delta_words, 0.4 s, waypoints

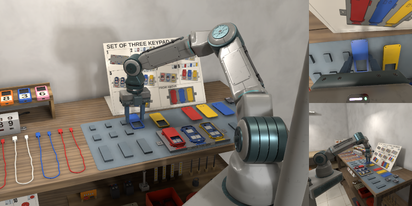R -66 696 1265, -1 100 0, 94 1 35, 49. Base. Camera 716, 1 44 90, 100 -2 0

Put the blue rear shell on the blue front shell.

R right 1 down 6 away 1 tipright 1 close 4 B500500500
